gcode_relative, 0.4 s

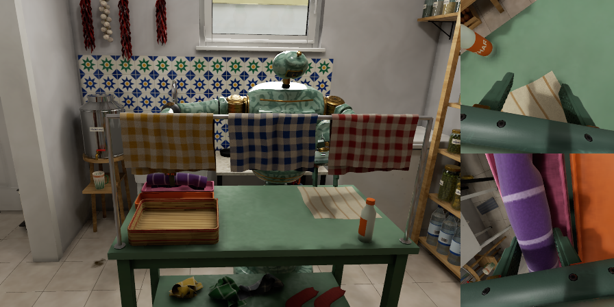R 337 -523 71, -40 -1 -92, 92 -1 -40, 47. L 544 69 132, 50 -11 -86, -65 -71 -28, 70. Base. Camera 1637 -348 596, -95 5 -30, 5 100 2

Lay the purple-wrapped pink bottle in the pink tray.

T1 G91 G1 X-5.7 Y-0.4 Z-14.5 A0.0 B0.0 C0.0 S41.1
